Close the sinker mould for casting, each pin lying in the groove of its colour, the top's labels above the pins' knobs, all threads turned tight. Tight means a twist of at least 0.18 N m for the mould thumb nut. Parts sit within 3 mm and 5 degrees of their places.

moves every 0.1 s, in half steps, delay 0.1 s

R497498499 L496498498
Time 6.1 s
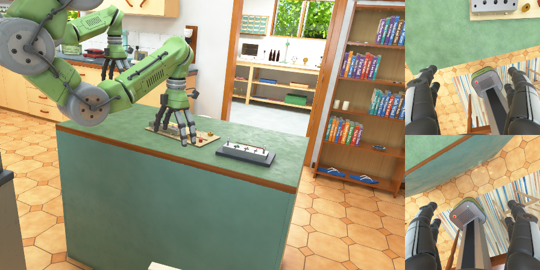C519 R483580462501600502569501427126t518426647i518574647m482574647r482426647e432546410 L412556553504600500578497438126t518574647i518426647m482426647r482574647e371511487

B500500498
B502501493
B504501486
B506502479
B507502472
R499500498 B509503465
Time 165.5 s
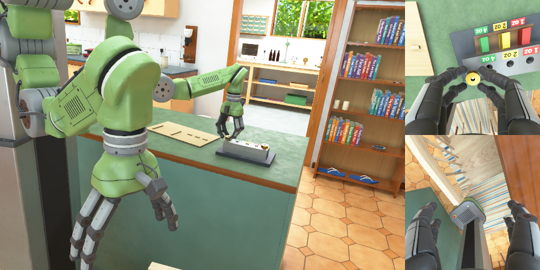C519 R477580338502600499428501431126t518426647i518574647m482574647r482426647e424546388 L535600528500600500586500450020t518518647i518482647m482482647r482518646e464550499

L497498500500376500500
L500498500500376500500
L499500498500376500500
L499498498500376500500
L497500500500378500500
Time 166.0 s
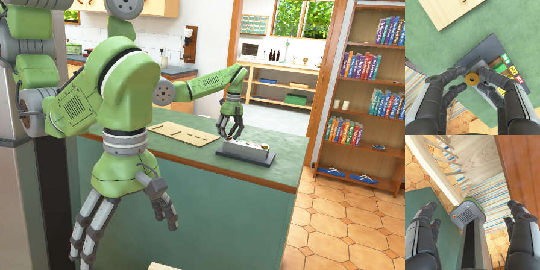C519 R477580338502600499428501431126t518426647i518574647m482574647r482426647e424546388 L535600528500600500585500553020t518518647i518482647m482482647r482518646e465553500

L498498501500376500500
L497498500498376501500
L497498500500376500500
L497500500500378500500
L499498498500378500500
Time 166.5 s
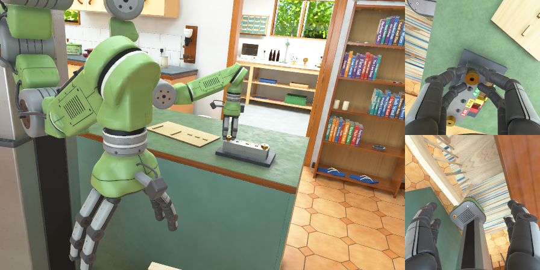C519 R477580338502600499428501431126t518426647i518574647m482574647r482426647e424546388 L535600528500600500491500600020t518518647i518482647m482482647r482518646e466556500

L500498500500378500500
L500498500500376500500
L497500500500376500500
L497498500500376500500
L497498500500376500500
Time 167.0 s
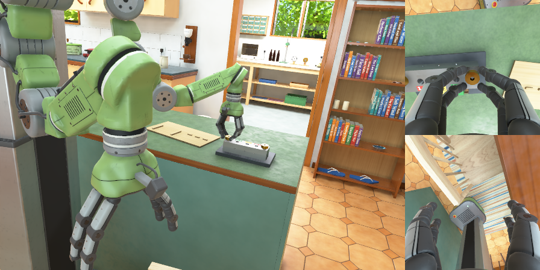C519 R477580338502600499428501431126t518426647i518574647m482574647r482426647e424546388 L535600528500600500404500528020t518518647i518482647m482482647r482518646e466558500

L499498498500376500500
L497500500500378500500
L498498501502378499500
L497500500502378499500
L499502498500386500500
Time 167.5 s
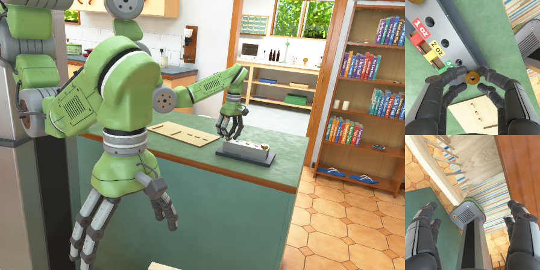C519 R477580338502600499428501431126t518426647i518574647m482574647r482426647e424546388 L535600528500600500423500436020t518518647i518482647m482482647r482518646e467559500

L499502498499424498500
hold
L497498500
L497498500500500500500
hold
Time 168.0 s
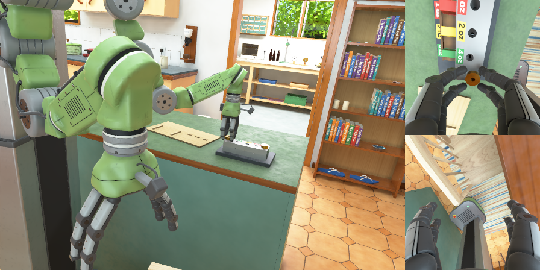C519 R477580338502600499428501431126t518426647i518574647m482574647r482426647e424546388 L535600528500600500468500405020t518518647i518482647m482482647r482518646e466560500

Lt500497500i500503500m500503500r500498500
Lt500495500i500505500m500505500r500495500
Lt500495500i500505500
Lt500495500i500505500m500505500r500495500
Lt500495500i500506500m500505500r500495500
Lt500495500i500506500m500505500r500495500
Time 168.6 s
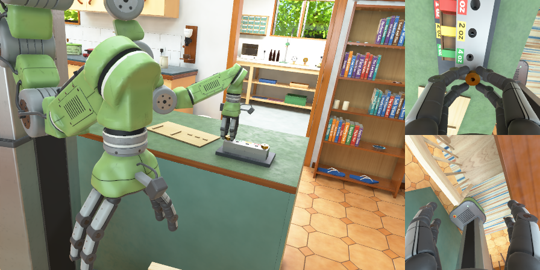C519 R477580338502600499428501431126t518426647i518574647m482574647r482426647e424546388 L535600528500600500468500405008t518512647i518488647m482487647r482513647e466560500

Lt500500499i500506500m500505500r500495500
Lt500501499i500506499m500505500r500495500
Lm500500499r500494500
Lt500496499i500506497m500504498r500496498
Lt500491497i500511495m500509496r500491495
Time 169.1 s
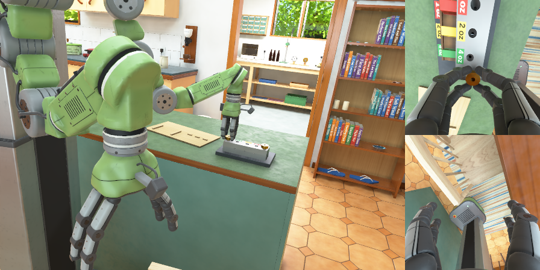C519 R477580338502600499428501431126t518426647i518574647m482574647r482426647e424546388 L535600528500600500468500405004t519512646i518491648m482491647r482509648e466560500

Lt500488495i500517491m500515493r500485491
L497498500500508500500t500489495i500518491m500516493r500484492
L497496500500548500500i500518491
L497496500500594500500m500515493
L497496500500618500500
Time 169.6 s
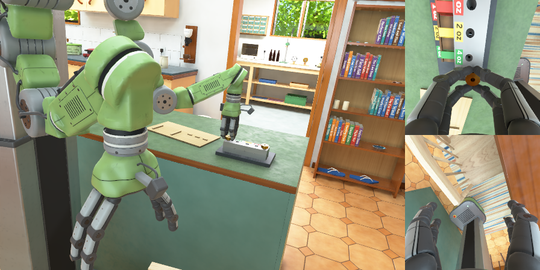C519 R477580338502600499428501431126t518426647i518574647m482574647r482426647e424546388 L535600528500600500448500414000t519508645i518494646m482494646r482507646e466560500

L497496500500622500500t499491496
L497496500502622499500
L497496500502624499500
L496496501500624500500
L496496501500624500500
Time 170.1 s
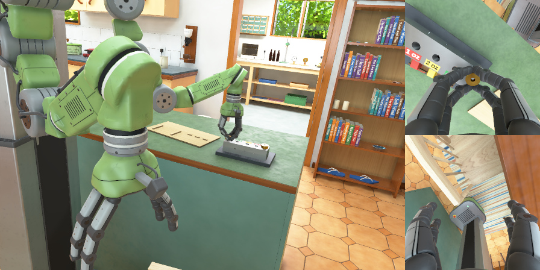C519 R477580338502600499428501431126t518426647i518574647m482574647r482426647e424546388 L535600528500600500400500494000t519507645i518494646m482494646r482507646e466559500

L496498501500624500500
L496496501500624500500
L496496501500624500500
L496498501500622500500
L496496501502622499500
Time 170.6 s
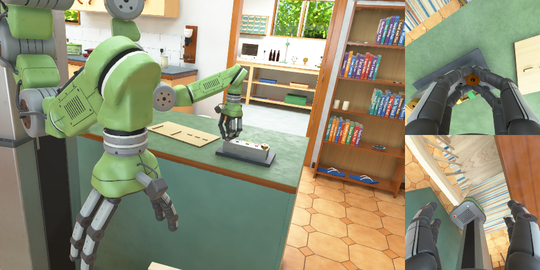C519 R477580338502600499428501431126t518426647i518574647m482574647r482426647e424546388 L535601527500600499449501586000t519507645i518494646m482494646r482507646e466557500

L497496503502624499500
L497498503500624500500
L497496503500624500500
L497496503502622499500
L497498503502624499500
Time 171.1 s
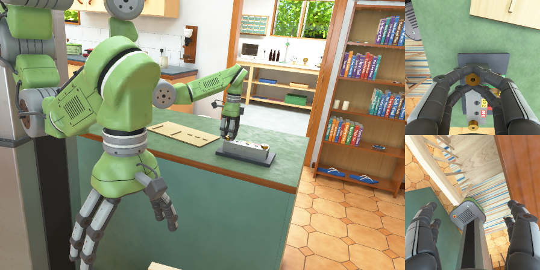C519 R477580338502600499428501431126t518426647i518574647m482574647r482426647e424546388 L535601527500600499553501585000t519507645i518494646m482494646r482507646e465555500

L497496503502624499500
L498496501500624500500
L500498503500622500500
L500496503502622499500
L498496501502624499500
